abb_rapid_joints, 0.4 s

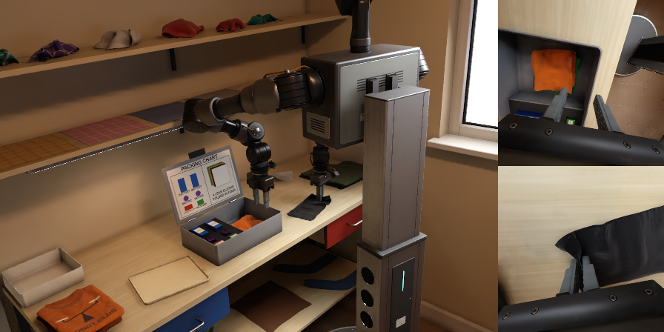R joints 59 16 -112 68 -49 -13 -63, 464 -156 794, -2 6 -100, -41 91 7, 9. L joints 74 32 -120 121 -62 -31 93, 339 231 932, 0 0 -100, -99 -16 0, 46. Torso joints 938. Base. Camera -1105 1079 1746, 81 -45 -36, -51 -86 -7
T_ROB_R: MoveAbsJ [59.3,15.9,-111.8,68.2,-49.1,-13.4,-62.7], vmax, fine, tool0;
T_ROB_R: g_MoveTo 8.7;
T_ROB_L: MoveAbsJ [74.1,32.4,-120.4,120.9,-61.9,-31.1,93.4], vmax, fine, tool0;
T_ROB_L: g_MoveTo 46.4;
Set_torso [938.2];
Set_base [0.0,0.0,0.0];

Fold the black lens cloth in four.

T_ROB_R: MoveAbsJ [62.1,16.1,-110.0,76.3,-54.8,-16.8,-56.1], vmax, fine, tool0;
T_ROB_R: g_MoveTo 2.2;
